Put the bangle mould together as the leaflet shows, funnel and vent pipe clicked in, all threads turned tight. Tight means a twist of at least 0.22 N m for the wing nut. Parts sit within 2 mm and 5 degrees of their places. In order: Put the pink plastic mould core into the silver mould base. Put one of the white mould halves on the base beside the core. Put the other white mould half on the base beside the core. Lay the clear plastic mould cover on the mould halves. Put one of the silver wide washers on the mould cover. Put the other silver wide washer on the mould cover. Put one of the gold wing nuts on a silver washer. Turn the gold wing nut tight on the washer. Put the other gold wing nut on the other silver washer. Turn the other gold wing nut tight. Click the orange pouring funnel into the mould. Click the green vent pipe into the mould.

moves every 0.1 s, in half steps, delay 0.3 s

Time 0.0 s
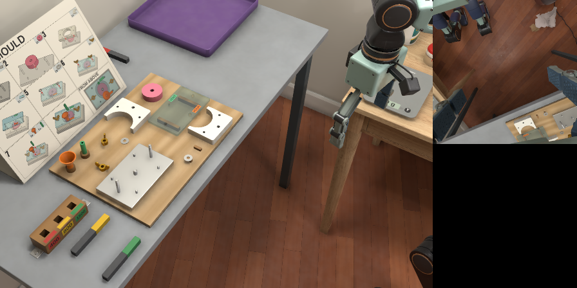C548 R573703440500600500431500428138e658653434

hold
B502501500
B507505500
B514510500
B521515500
B527519499
B532523499
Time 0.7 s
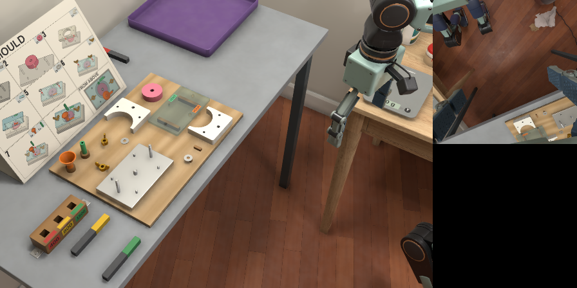C548 R570703441500600500431500428138e657653435

B538527499
B543530500
B547532500
B549534499
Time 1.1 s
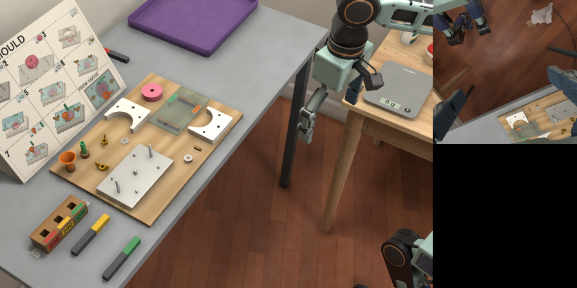C548 R553703444500600500431500428138e638653438

B551536499
B553537499
B553537499
B552537499
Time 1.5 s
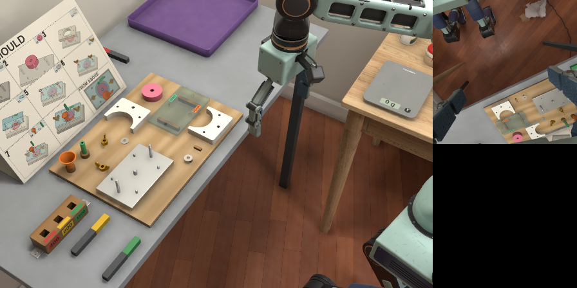C548 R530703448500600500430500428138e620653441

B550536499
B548534499
B545532499
B540528500
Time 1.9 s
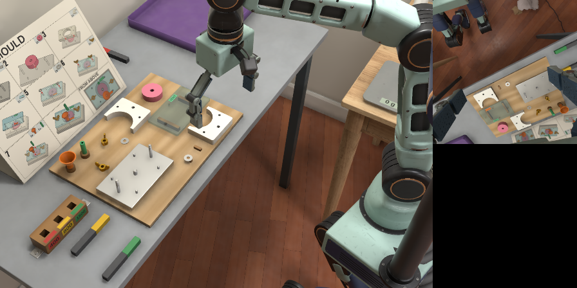C548 R499703453500600500430500428138e585653446

B537525500
B531521500
B525518499
B518513499
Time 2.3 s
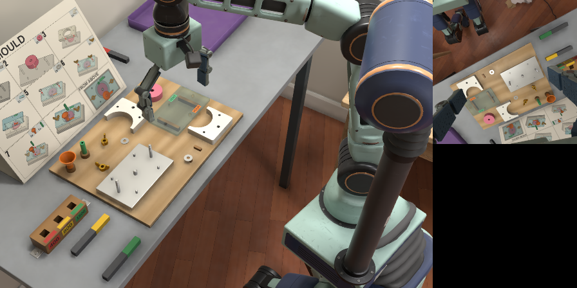C548 R479703456500600500430500428138e568653449

B512508500
hold
hold
hold
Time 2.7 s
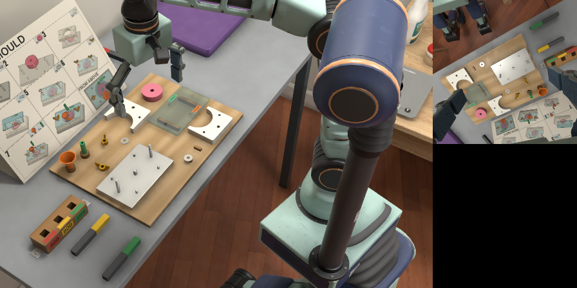C548 R467703459500600500430500429138e554653452

hold
hold
R499514518500502500496
R495530540500504500489
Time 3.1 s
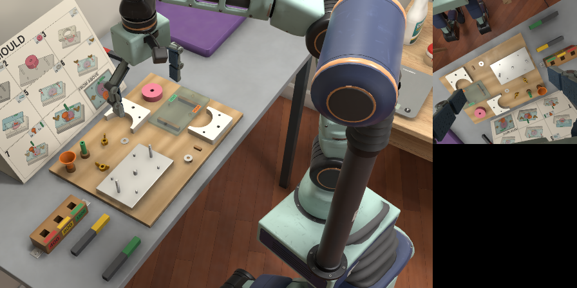C548 R467703459500600500430500429138e553653452

R493550564500508500500
R490562579500512500491
R490570590500516500500
R488572591500518500489
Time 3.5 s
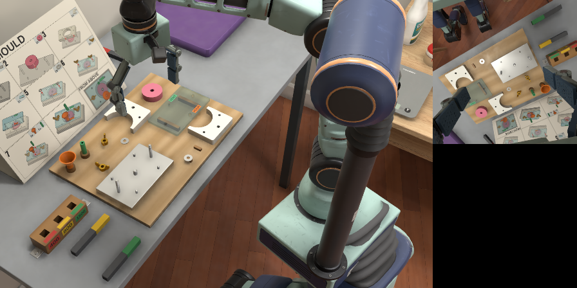C548 R466707465500600500429500430127e552653453

R490572592500518500500
R489572594502520502489
R490572592502520502500
R489570594502522500489
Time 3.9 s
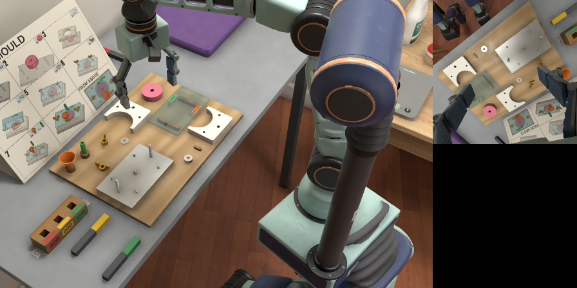C548 R464723484501600499421500439111e548654457

R487572593502522500500
R487572593502520500489
R487570593502520502500
R487572593502520502489
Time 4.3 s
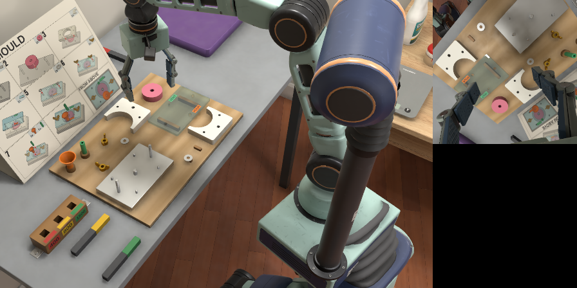C548 R462739504501600499412500453094e540657463

R490572592502516502500
R490568588502514500493
R491556576502512500500
R492544557502508502500
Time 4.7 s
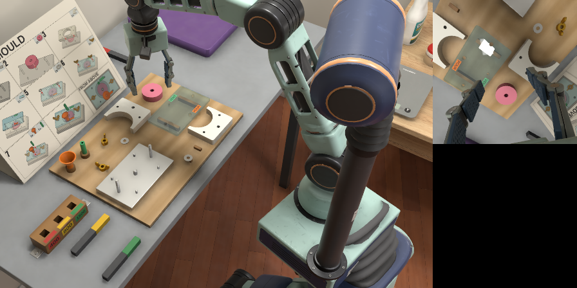C548 R459755525500600499406500466078e530664473

R494526533
R498510514
hold
hold
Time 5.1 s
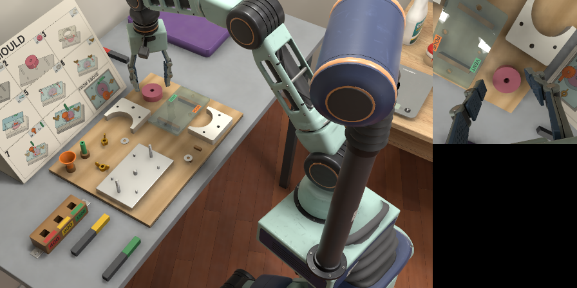C548 R457767540500600499404500473074e521673484

hold
R497518506
R496536511
R496542509498500500500
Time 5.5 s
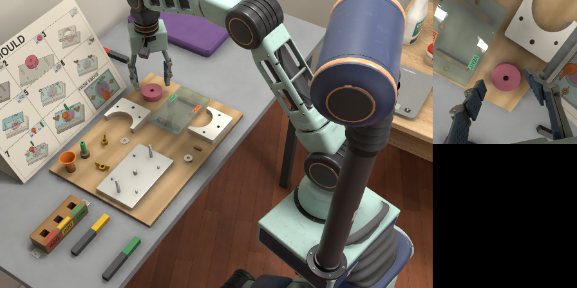C548 R457767540500600500404500473074e521673484

R499532504
R500518500
hold
hold
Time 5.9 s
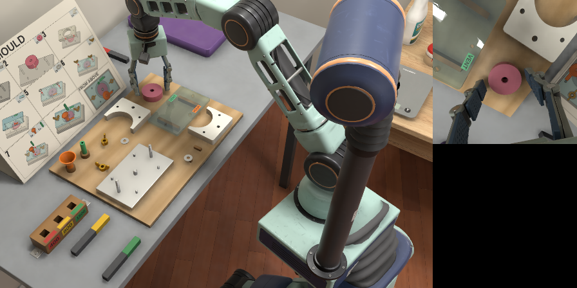C548 R457774542500600499404500473074e519676487

R500498500500500500471
hold
hold
hold
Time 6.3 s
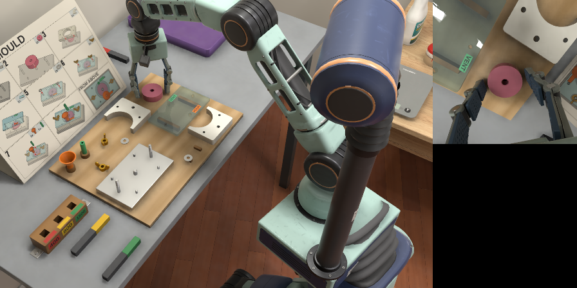C548 R457775542500600499404500473073e519676487

hold
hold
hold
hold
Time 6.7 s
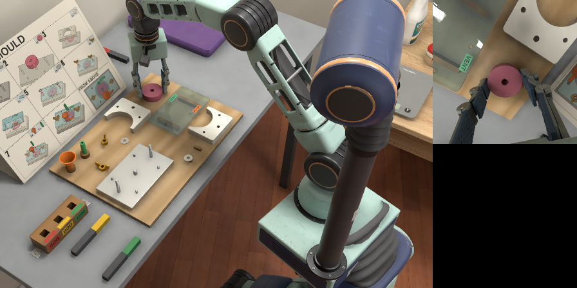C548 R457775542500600499404500473058e519676487

R500476500
R499448494
R499422473
R497414449
R496426418
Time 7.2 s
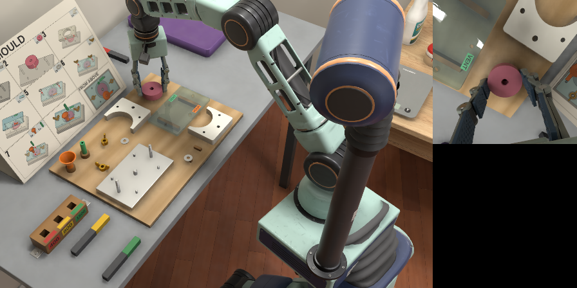C548 R457771542500600499404500473058e519676486

R496446396
R494466385
R495480381
R495494381
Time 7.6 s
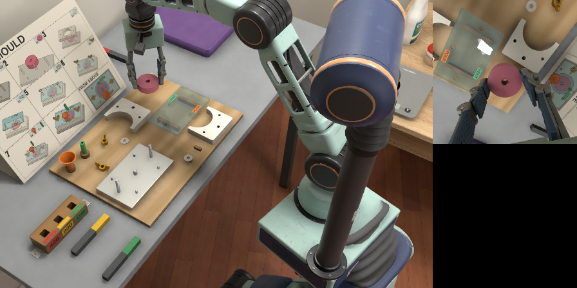C548 R456755528499600500404499473058e525668478

R495500381
R493506379
R493514379
R494528385
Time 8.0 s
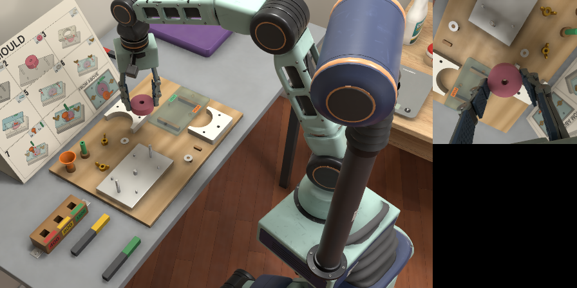C548 R455751499500600500404500473058e533660464

R494540395
R497548424
R498548453
R500538480
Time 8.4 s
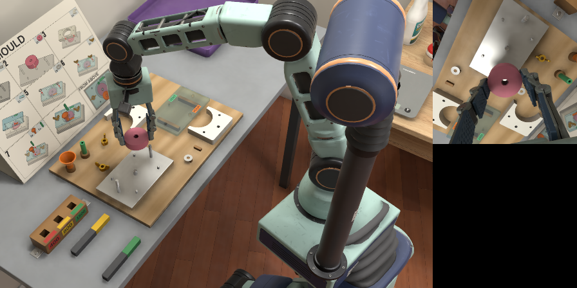C548 R453756476500600500404500473058e536659458

R499524494
R500514498
R500508500
hold
